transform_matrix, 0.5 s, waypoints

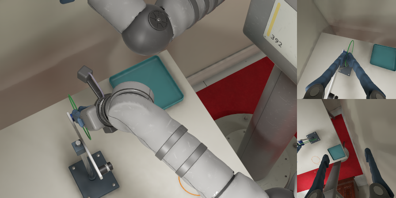R 412 -469 1193, 0 0 -100, -36 -93 0, 124. L 556 -211 1052, 23 -55 -80, -97 -1 -26, 1. Camera 703 263 2104, -25 -35 -90, -79 61 -2
right matrix: 0.934 -0.357 0.000 0.412 -0.357 -0.934 -0.001 -0.469 0.000 0.001 -1.000 1.193; gripper: 0.124
left matrix: -0.132 -0.965 0.225 0.556 -0.836 -0.014 -0.549 -0.211 0.533 -0.261 -0.805 1.052; gripper: 0.001

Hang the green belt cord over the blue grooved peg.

left matrix: -0.133 -0.964 0.228 0.555 -0.835 -0.015 -0.550 -0.209 0.534 -0.264 -0.803 1.058; gripper: 0.009
